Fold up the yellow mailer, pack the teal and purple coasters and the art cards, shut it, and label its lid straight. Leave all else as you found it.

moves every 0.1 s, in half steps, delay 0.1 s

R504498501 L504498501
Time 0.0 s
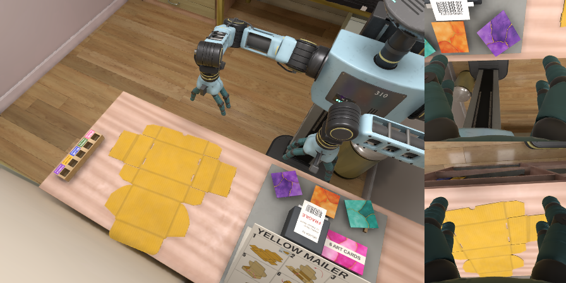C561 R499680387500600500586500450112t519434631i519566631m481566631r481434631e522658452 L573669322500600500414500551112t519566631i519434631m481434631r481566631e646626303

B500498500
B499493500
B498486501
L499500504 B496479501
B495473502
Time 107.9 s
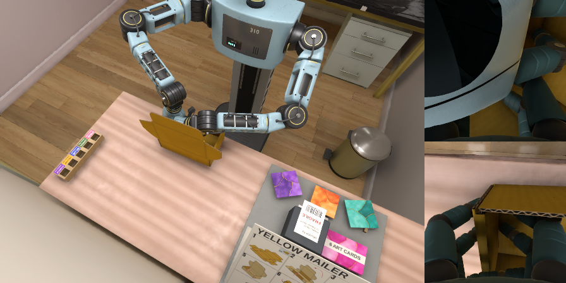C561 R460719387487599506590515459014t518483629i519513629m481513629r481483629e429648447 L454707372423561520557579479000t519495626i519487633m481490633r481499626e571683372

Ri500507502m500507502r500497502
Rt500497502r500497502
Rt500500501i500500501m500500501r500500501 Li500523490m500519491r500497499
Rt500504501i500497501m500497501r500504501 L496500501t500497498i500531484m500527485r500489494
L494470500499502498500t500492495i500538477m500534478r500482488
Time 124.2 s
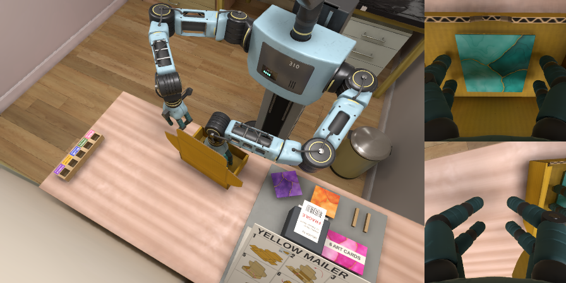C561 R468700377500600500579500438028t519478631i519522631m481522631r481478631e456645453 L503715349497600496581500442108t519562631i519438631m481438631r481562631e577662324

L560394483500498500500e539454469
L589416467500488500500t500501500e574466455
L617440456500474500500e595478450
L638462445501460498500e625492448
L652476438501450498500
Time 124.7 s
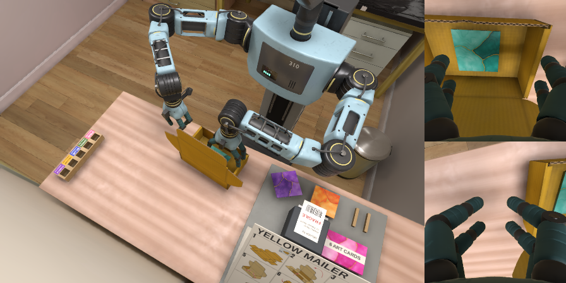C561 R468700377500600500579500438028t519478631i519522631m481522631r481478631e456645453 L518697343496600495586501448112t519564631i519436631m481436631r481564631e592656316

L659484436501446498500
L661488436501442498500
L661498438501442496500
L654506439501442496500
L640520447501446496500
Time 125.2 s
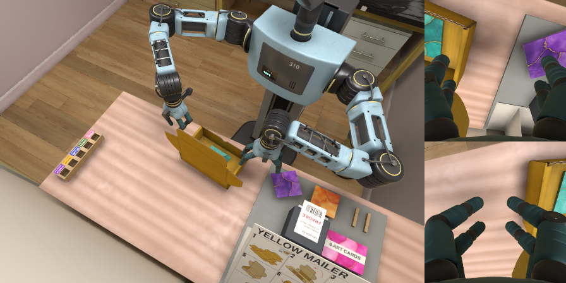C561 R468700377500600500579500438028t519478631i519522631m481522631r481478631e456645453 L548695330498600495598501483112t519564631i519436631m481436631r481564631e624657311

L619530456501454498500
L588532471501464498500
L559528480501476498500
L534520490501486498500
hold
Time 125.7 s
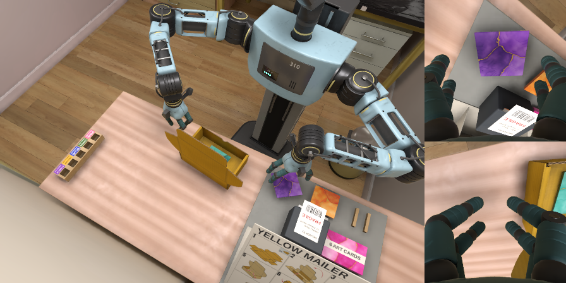C561 R468700377500600500579500438028t519478631i519522631m481522631r481478631e456645453 L568700323500600495600501510112t519564631i519436631m481436631r481564631e643657316

hold
hold
hold
L501510502t500499500i500501500r500499500
L502524501
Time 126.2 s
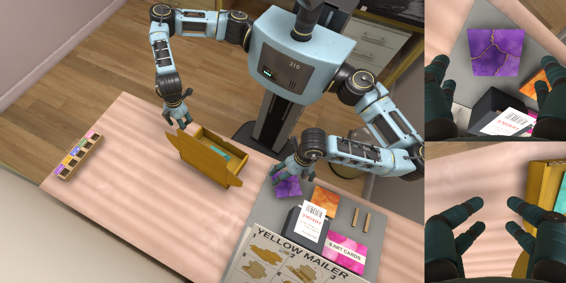C561 R468700377500600500579500438028t519478631i519522631m481522631r481478631e456645453 L569701322500600495599500511111t519564631i519436631m481436631r481564631e644658317

L502546499
L505562497e503510505
L504568499
L504564499
L504550501
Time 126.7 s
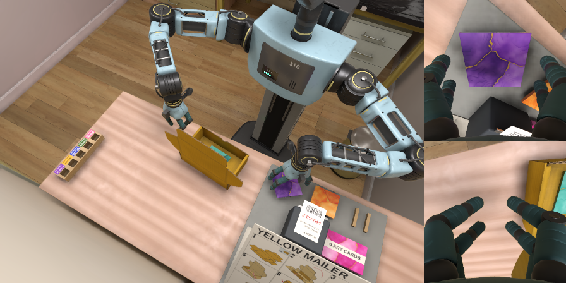C561 R468700377500600500579500438028t519478631i519522631m481522631r481478631e456645453 L569712322501600495599500511109t519563631i519437631m481436631r481563631e645660317

L502536501t500494500i500505500m500505500r500495500
L501520502498500499500
L501510502t500495500m500505500r500495500
Lt500497500i500504500m500504500r500496500
Lt500496501i500505501m500505501r500495501
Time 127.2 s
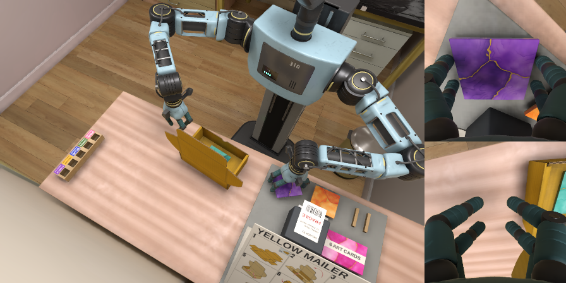C561 R468700377500600500579500438028t519478631i519522631m481522631r481478631e456645453 L569717322501600495599500511096t519556631i519443631m481443631r481556631e645661318

Lt500499500i500502500m500502500r500499500
Lt500496501i500504501m500505501r500495501
Lt500493501i500510502m500510502r500489502
Lt500489501i500516502m500516502r500484502
hold
L502498501r500486501
L502488501
L501476502
L499450502i500515501
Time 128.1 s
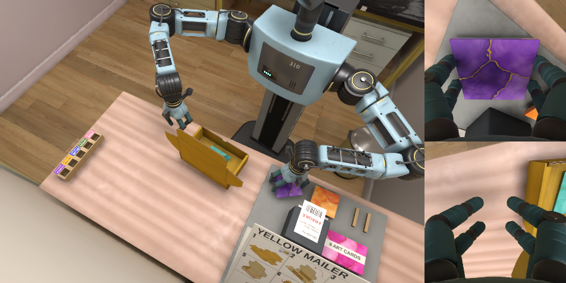C561 R468700377500600500579500438028t519478631i519522631m481522631r481478631e456645453 L569717322501600495599500511090t519552632i519446632m481446632r481552632e645661318

L499426502
L497398503500504500500
L492382506500510500500
L472390513500528500500
L449412522502546501500
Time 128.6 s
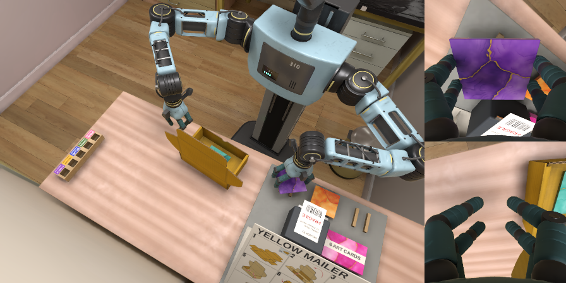C561 R468700377500600500579500438028t519478631i519522631m481522631r481478631e456645453 L569700322500600494600500509090t519552631i519446632m481446632r481552632e643656316

L417448534502560501500e400486470
L389480546500566500500
L368500557500570500500
L355512564500568500500
L349516566499562502500
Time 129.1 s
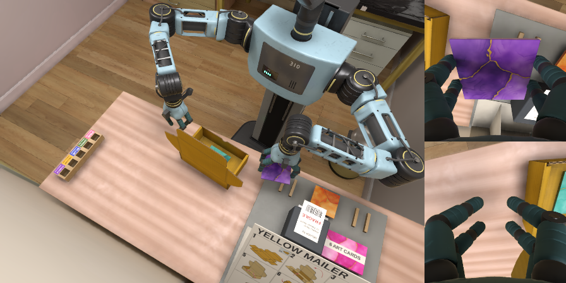C561 R468700377500600500579500438028t519478631i519522631m481522631r481478631e456645453 L550692329499600496595500468090t519552631i519446632m481446632r481552632e618656311

L348520568498552501500
L348524568497536503500
L351526567e356498545
L362526561
L379522553
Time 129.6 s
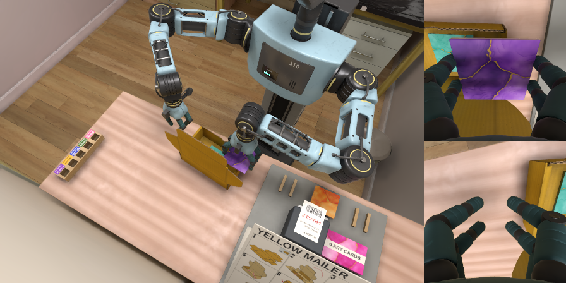C561 R468700377500600500579500438028t519478631i519522631m481522631r481478631e456645453 L519696342498600496582499442090t519552631i519446632m481446632r481552632e587656318

L409518541
L437512527
L465506516
L484502506501500502500
hold
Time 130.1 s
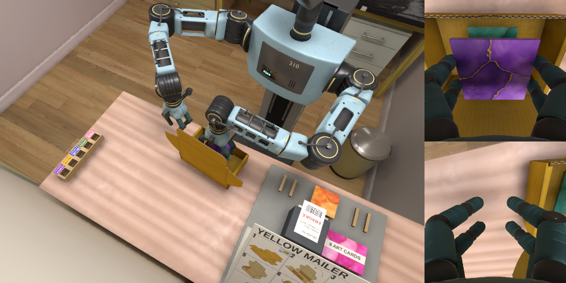C561 R468700377500600500579500438028t519478631i519522631m481522631r481478631e456645453 L504700349498600495581499442090t519552631i519446632m481446632r481552632e576656325

hold
L502500501499500502500
hold
L504498501
hold
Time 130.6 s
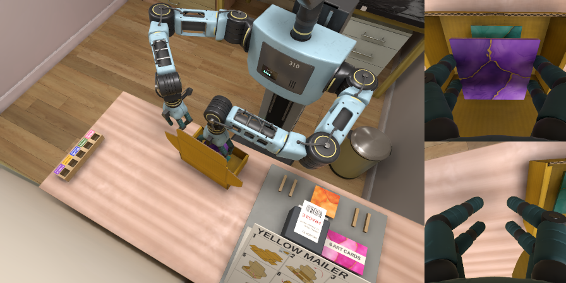C561 R468700377500600500579500438028t519478631i519522631m481522631r481478631e456645453 L503700349497600496581500442090t519552631i519446632m481446632r481552632e576656325

L504500501
L502510501
L502524499
L501544496
L501560496
L501570496
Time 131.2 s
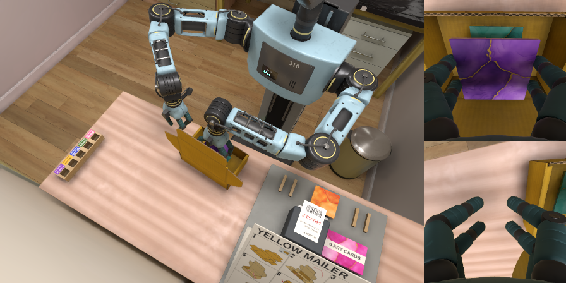C561 R468700377500600500579500438028t519478631i519522631m481522631r481478631e456645453 L503704349497600496581500442090t519552631i519446632m481446632r481552632e576659325

L502572499
L502564499
L504554501
L502538501
L504526501t500493501i500511501m500511501r500490501
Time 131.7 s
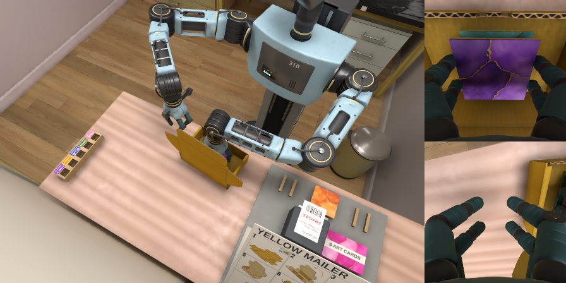C561 R468700377500600500579500438028t519478631i519522631m481522631r481478631e456645453 L503717348497600496581500442090t519552631i519446632m481446632r481552632e577665325

Lt500498501i500504501m500504501r500497501
Lt500501500i500499500m500499500r500501500
Lt500503500i500497500m500497500r500503500
Lt500505500i500495500m500495500r500505500
Lt500509500i500492500m500492500r500508500
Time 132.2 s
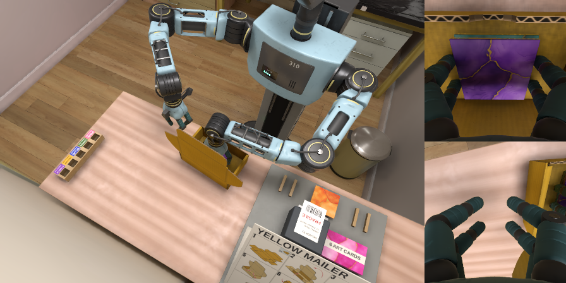C561 R468700377500600500579500438028t519478631i519522631m481522631r481478631e456645453 L503720348497600496581500442095t519555632i519444632m481444632r481555632e577666326

Lt500506500i500495500m500496500r500506500
L502500501m500498499r500503499
L502496501r500501499
L504482501i500500499e494484498
L506460502
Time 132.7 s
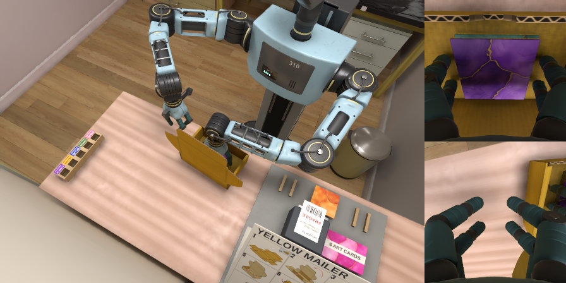C561 R468700377500600500579500438028t519478631i519522631m481522631r481478631e456645453 L503720348497600496581500442108t519562632i519438632m481438631r481561631e577665325

L513428499
L524400496t500499500
L545394485t500497501i500506502m500506502r500494502
L570402470t500498499i500502500m500502500r500498500
L601428452t500498500i500506501m500506501r500495501
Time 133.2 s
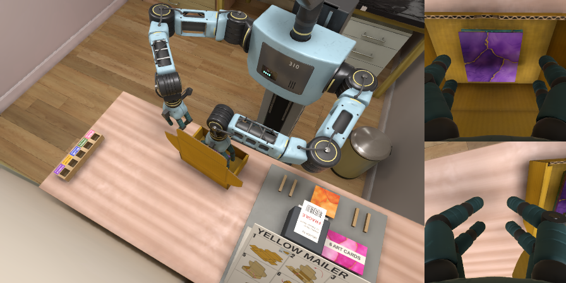C561 R468700377500600500579500438028t519478631i519522631m481522631r481478631e456645453 L507704347496600496581501442104t519560632i519440632m481440632r481560632e581658321

L627452434t500494501i500512502m500511502r500489502
L644474422501506498500t500501499i500499499m500498499r500502499
L654484416501516496500e657496458
L655490412499534496500t500503499
L655490406500550494500t500501500
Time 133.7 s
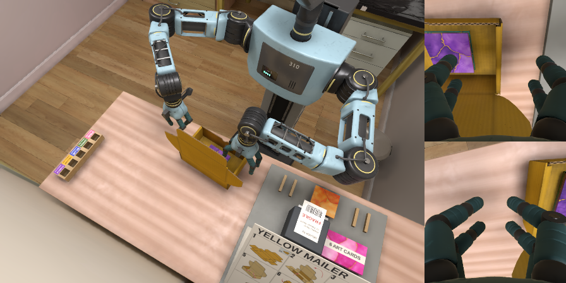C561 R468700377500600500579500438028t519478631i519522631m481522631r481478631e456645453 L531696333496600496578501438101t519560631i519443631m481442632r481558632e608657312

L650492400500562494500i500498500
L643494392500568494500
L641496388500572494500
L638496383500572494500
L636494380500572494500
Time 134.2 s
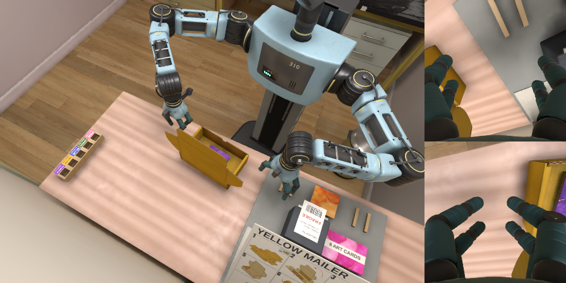C561 R468700377500600500579500438028t519478631i519522631m481522631r481478631e456645453 L560695312497600497545499411104t519560631i519440631m481440631r481560631e639656315

L636494380500572494500
L637494378499572496500
L635496378499572496500
L633500377499572496500
L629504378499572496500
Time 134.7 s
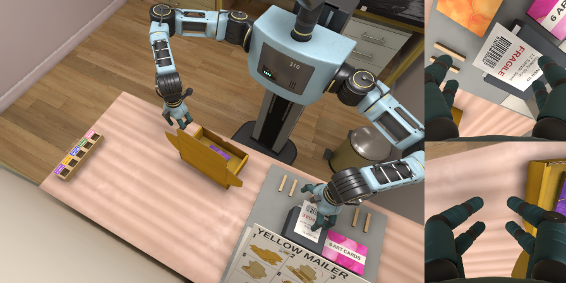C561 R468700377500600500579500438028t519478631i519522631m481522631r481478631e456645453 L585694288498600499498499400104t519560631i519440631m481440631r481560631e655654322

L617508384499566496500e516494508
L601510396499558498500e506494502
L578508421499544498500
L556506444499532498500
L533504469
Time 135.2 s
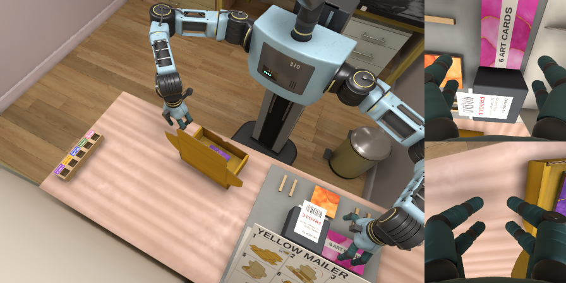C561 R468700377500600500579500438028t519478631i519522631m481522631r481478631e456645453 L605695267499600501459500409104t519560631i519440631m481440631r481560631e656653323

hold
hold
hold
hold
hold
L499508502t500497501i500504501m500504501r500496501
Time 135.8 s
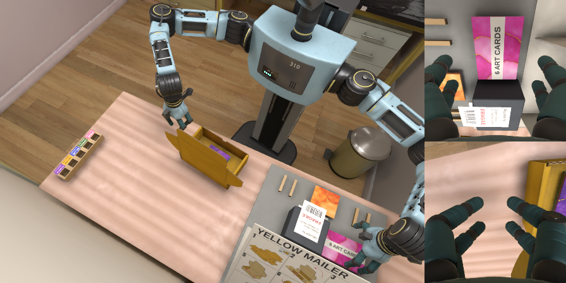C561 R468700377500600500579500438028t519478631i519522631m481522631r481478631e456645453 L608696264500600500454500411104t519560631i519440631m481440631r481560631e656653323

L499520502t500494501i500509502m500509502r500491502
L498540499t500498501i500503501m500503501r500497501
L498558499500498500500t500501499i500498499m500498499r500502499
L498570499m500496499
L500572500
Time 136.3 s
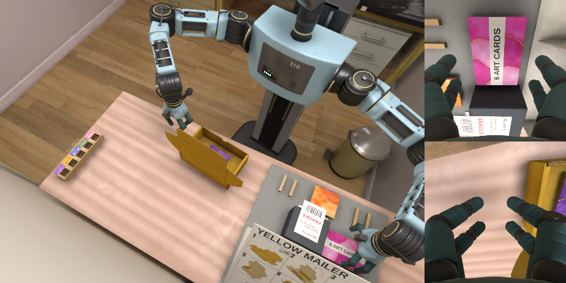C561 R468700377500600500579500438028t519478631i519522631m481522631r481478631e456645453 L608704264500600501454501411099t519558631i519442631m481443631r481557631e656655323

L499568502t500501500
L499560502
L499546502
L501532502t500495500i500505500m500504500r500495500
L501518504
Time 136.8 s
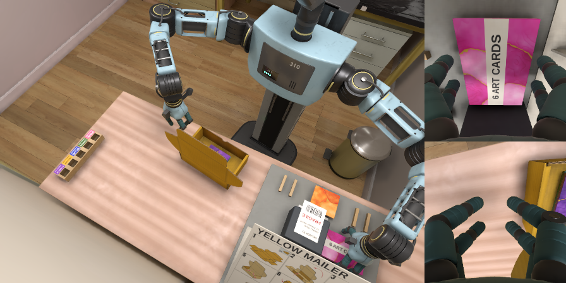C561 R468700377500600500579500438028t519478631i519522631m481522631r481478631e456645453 L608716264500600501454501411099t519558631i519442631m481443631r481558631e656657323

Lt500495500i500505500m500504500r500495500
Lt500495500i500505500m500504500r500495500
Lt500495500i500505500m500504500r500495500
Lt500495500i500505500m500504500r500495500
Lt500499500i500502500m500501500r500498500
Lt500496501i500508501m500507501r500493501
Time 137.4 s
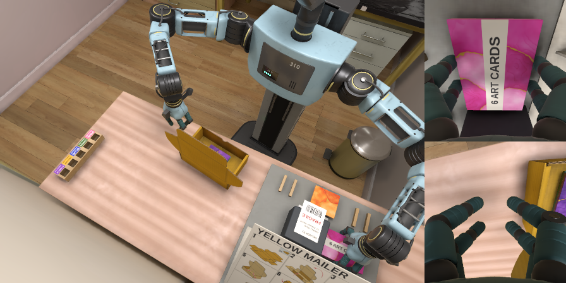C561 R468700377500600500579500438028t519478631i519522631m481522631r481478631e456645453 L608717264500600500454500411085t519550631i519449631m481449631r481551631e656657323

Lt500495501i500510501m500508501r500492501
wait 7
L499496502
L499488502
L499476502
L501452502
L499430502
L498402506
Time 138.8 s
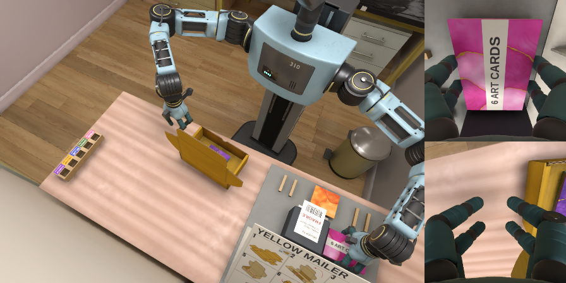C561 R468700377500600500579500438028t519478631i519522631m481522631r481478631e456645453 L608711264500600500454500411085t519550631i519449631m481449631r481551631e656656323

L493386513
L478390529
L463410548
L438442573500504500500
L420470593500506500500e495494495
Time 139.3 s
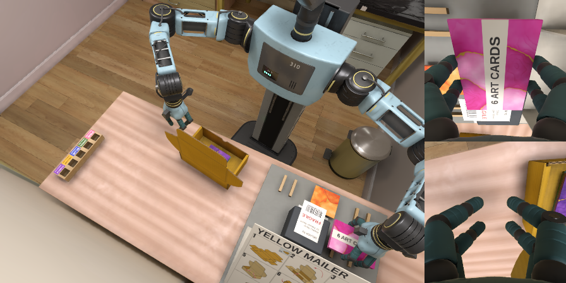C561 R468700377500600500579500438028t519478631i519522631m481522631r481478631e456645453 L603692270500600500454500411085t519550631i519449631m481449631r481551631e656653323

L402492609500508500500e488496489
L391504617500508500500e475500483
L385506619502508501500e461504475
L381508618502508501500e444506467
L379506617502508501500
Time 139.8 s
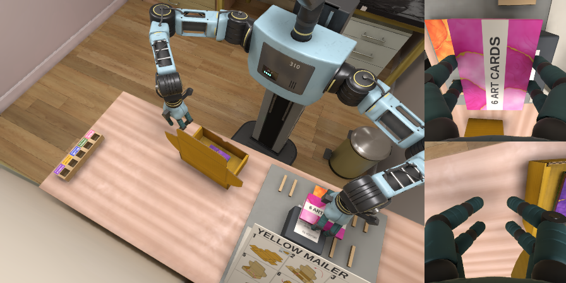C561 R468700377500600500579500438028t519478631i519522631m481522631r481478631e456645453 L582692291500600499450499414085t519550631i519449631m481449631r481551631e651653320

L379506617502510501500
L379506617502510501500
L379506617501510502500
L377506615501508502500
L376508613501508502500e370504477
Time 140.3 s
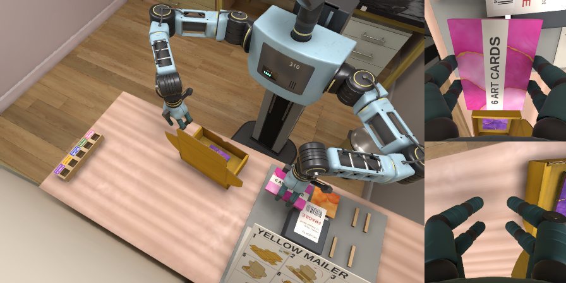C561 R468700377500600500579500438028t519478631i519522631m481522631r481478631e456645453 L558693314501600499444499417085t519550631i519449631m481449631r481551631e632655313

L373510608
L368512602502504501500
L364516595
L361520590
L358522587
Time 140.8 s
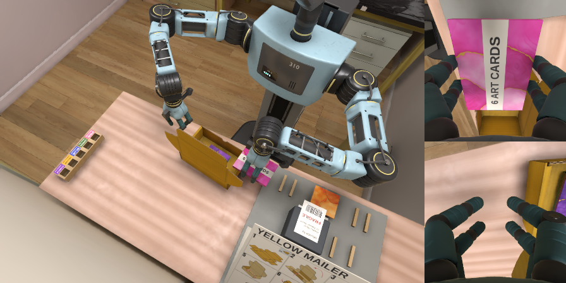C561 R468700377500600500579500438028t519478631i519522631m481522631r481478631e456645453 L532695333501600500442500418085t519550631i519449631m481449631r481551631e603656312

L361522584
L370520578
L387518568e390494558
L414514552
L441508536
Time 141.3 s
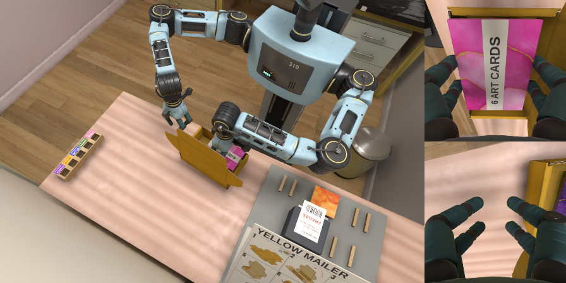C561 R468700377500600500579500438028t519478631i519522631m481522631r481478631e456645453 L508699347502600500442501418085t519550631i519449631m481449631r481551631e579656323

L468506521
hold
hold
L499500502
hold
hold
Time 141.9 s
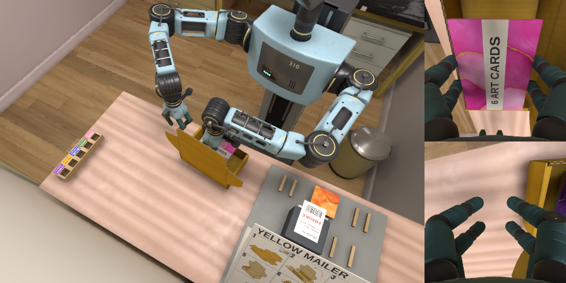C561 R468700377500600500579500438028t519478631i519522631m481522631r481478631e456645453 L503700350501600500442500418085t519550631i519449631m481449631r481551631e575656326

L501508498
L501520496
L501540496
L501554496499500502500
L501564496
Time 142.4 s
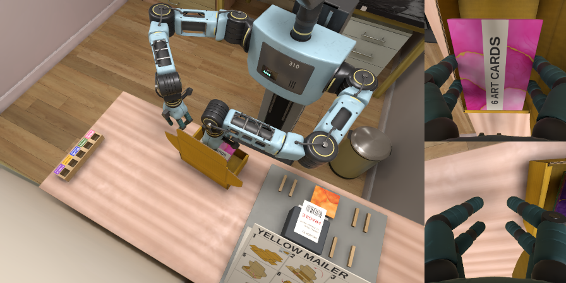C561 R468700377500600500579500438028t519478631i519522631m481522631r481478631e456645453 L503704349500600500442500418085t519550631i519449631m481449631r481551631e575658326

L502564499
L502556499
L504546501
L504532501
L502522501t500496500i500507501m500505501r500494501
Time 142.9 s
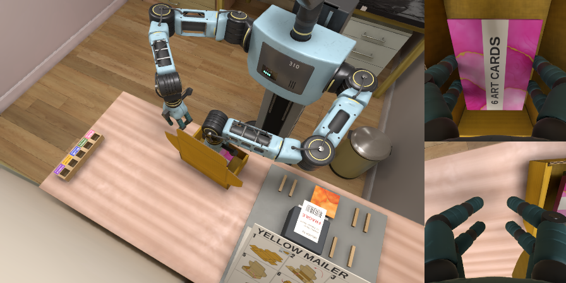C561 R468700377500600500579500438028t519478631i519522631m481522631r481478631e456645453 L502715349500600500442500418085t519550631i519449631m481449631r481551631e576663326

Lt500499500i500502500m500502500r500498500
Lt500501500i500499500m500499500r500501500
Lt500503500i500497500m500497500r500503500
Lt500505500i500495500m500495500r500505500
Lt500506500i500494500m500494500r500507500
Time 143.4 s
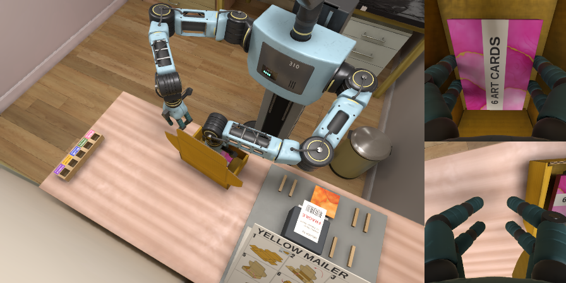C561 R468700377500600500579500438028t519478631i519522631m481522631r481478631e456645453 L502717349500600500442500418090t519553631i519446631m481446631r481553631e576664326

Li500496500m500497500r500505500
hold
hold
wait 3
L506500500
hold
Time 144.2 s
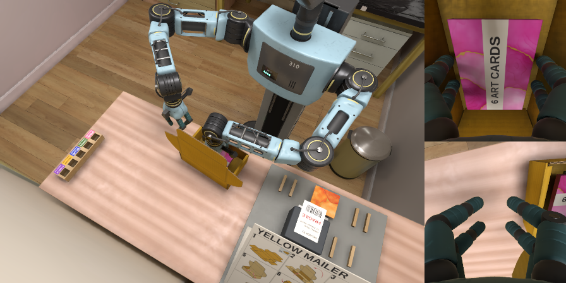C561 R468700377500600500579500438028t519478631i519522631m481522631r481478631e456645453 L502717349500600500442500418100t519558631i519442631m481442631r481559631e576664326

hold
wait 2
L502498501
R504492501 L502492501e500490500
R504480501e501482498 L502480501e498478499
R502464501e501470498 L504464501e498466499
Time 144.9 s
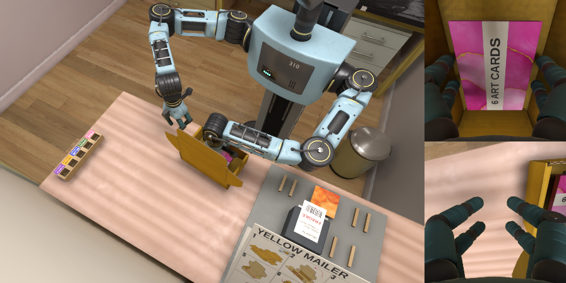C561 R468699377500600500579500438028t519478631i519522631m481522631r481478631e456644453 L503717348500600500442500418100t519558631i519442631m481442631r481559631e576663326

R502448501e501460498 L504448501e498456499
R502444501e501456496 L502444501e499454502
R504444501e499450496 L502442501e498448501
R504442501e499446496 L502442501e498446501
R504442501e501444496 L504442499e499444502
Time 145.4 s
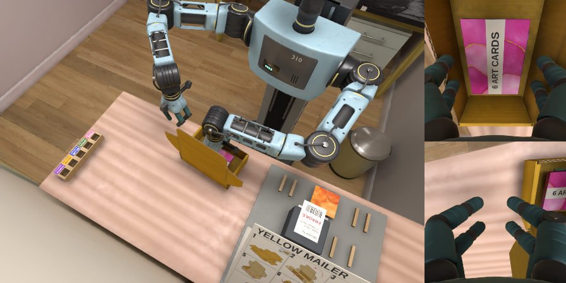C561 R468689377500600500579500438028t519478631i519522631m481522631r481478631e456635453 L503706349500600500442500418100t519558631i519442631m481442631r481559631e576653326

R504440501e501442496 L504442499e500442500
R504444501e501444496 L504446499e500446500
R502448501e501448496 L502448501e498448501
R502450501e499452496 L502450501e498452501
R502450501e499450496 L502448501e498450501
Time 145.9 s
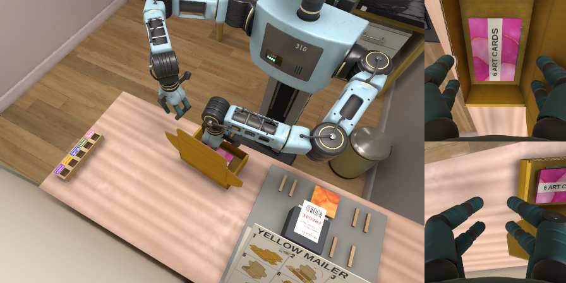C561 R468678377500600500579500438028t519478631i519522631m481522631r481478631e456624453 L503695348500600500442500418100t519558631i519442631m481442631r481559631e576643325

R502448501e499448496 L504448501e499448502
R504442499e499444496 L504444501e499444502
R504440499e499442496 L504442501e499442502
R504438501e501440496 L504438501e498440501
R504444501e501444498 L504444501e498444501
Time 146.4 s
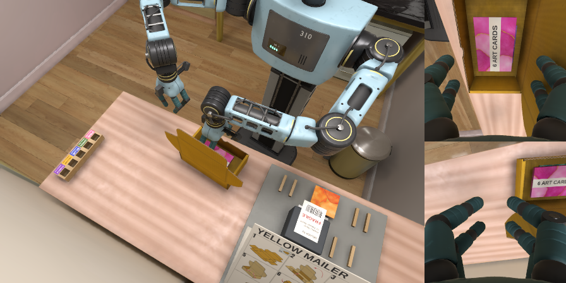C561 R468667377500600500579500438028t519478631i519522631m481522631r481478631e456613453 L503684348500600500442500418100t519558631i519442631m481442631r481559631e576632325

R504454501e501448498 L502454501e498450501
R502468501e499460498 L502468501e499462502
hold
hold
hold
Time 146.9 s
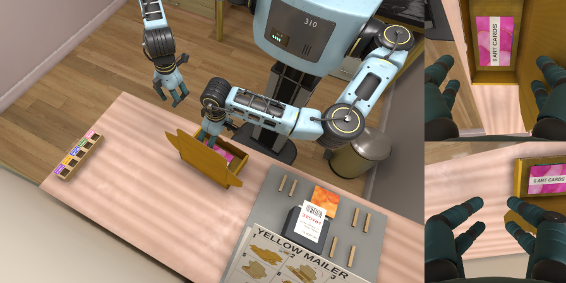C561 R468661377500600500579500438028t519478631i519522631m481522631r481478631e456606453 L503678348500600500442500418100t519558631i519442631m481442631r481559631e576624326

R504498501
L504498501
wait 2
R502502501t500498500i500502500m500502500r500498500 L512498493t500488500i500513500m500511500r500488500
R500508500 L522500485
R496518499494494498500t500498500 L543500470502496509500t500489500i500512500m500511500r500488500
R492526498489484495500 L563502456504492517500t500489500i500512500m500511500r500488500
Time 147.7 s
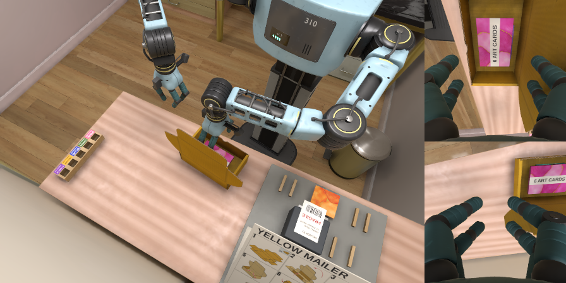C561 R467662377500600500579500438031t519477631i519524631m481523631r481477631e456606453 L504678347500600500442499418079t519548631i519452631m481451631r481549631e579625324

R488532497478470490500 L579502444507484531500t500488500i500512500m500511500r500488500
R487532495468458488500 L589502436510480540500t500489500i500512500m500511500r500488500
R485532488460450488500 L593502435513476545500t500488500i500512500m500511500r500488500
R484528483455446490500 L593502435515474547500t500488500i500512500m500512500r500488500
R483526479450446493500 L585502433516474550500t500495500i500505500m500511500r500490500
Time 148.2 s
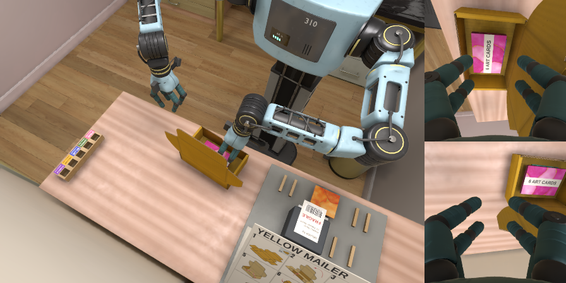C561 R465669375510598483590484460032t519476631i519524631m481524631r481476631e456611462 L519679336476597504453492412046t519530631i519468631m481466632r481533631e610629313

R481526477450448495500 L577504433518476550500t500496500i500505500m500506500r500495500
R479528478447448499500 L567506431519476548500m500502499
R481530479446450501500 L559506431520478549500t500494498i500508498m500506498r500494498
R481530479443450504500 L549506430522478549500t500499500i500501500m500501500r500499500
R479528476443452506500 L539504429522478549500i500501500m500501500r500499500
